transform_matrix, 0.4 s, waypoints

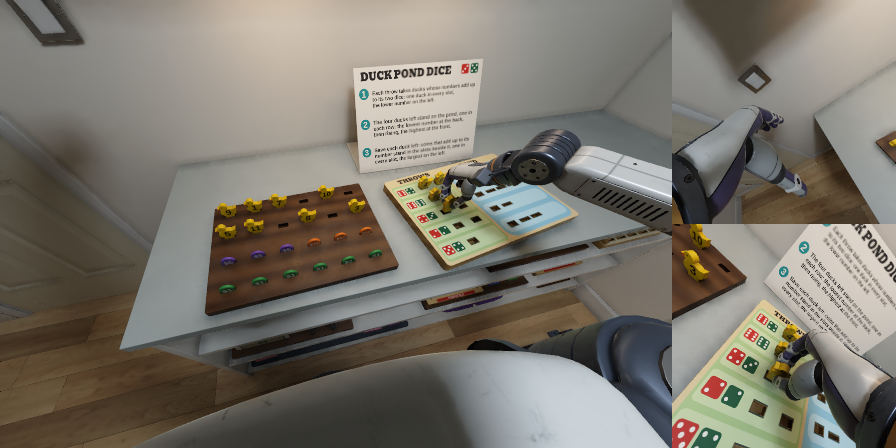R 451 -415 866, 0 0 -100, 99 12 0, 8, tips 15 33 124, 23 57 125, 7 55 126, -10 43 55, -22 42 51. L 607 381 1218, 0 0 -100, -100 0 0, 96, tips 15 12 123, 21 -106 124, 4 -106 125, -13 -107 122, -28 -104 102. Base. Head -15 51. Camera 123 -19 1286, 61 -16 -78, -25 -97 0
right matrix: -0.120 0.993 -0.003 0.451 0.993 0.120 -0.001 -0.415 -0.001 -0.003 -1.000 0.866; gripper: 0.008; thumb: 0.015 0.033 0.124; index: 0.023 0.057 0.125; middle: 0.007 0.055 0.126; ring: -0.010 0.043 0.055; little: -0.022 0.042 0.051
left matrix: 0.000 -1.000 0.000 0.607 -1.000 0.000 0.000 0.381 0.000 0.000 -1.000 1.218; gripper: 0.096; thumb: 0.015 0.012 0.123; index: 0.021 -0.106 0.124; middle: 0.004 -0.106 0.125; ring: -0.013 -0.107 0.122; little: -0.028 -0.104 0.102
base: 0.000 0.000 0.000
head: -0.255 0.893

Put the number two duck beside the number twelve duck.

right matrix: -0.124 0.992 -0.003 0.453 0.992 0.124 -0.001 -0.415 0.000 -0.003 -1.000 0.856; gripper: 0.000; thumb: 0.015 0.042 0.121; index: 0.023 0.054 0.124; middle: 0.006 0.050 0.124; little: -0.021 0.041 0.052
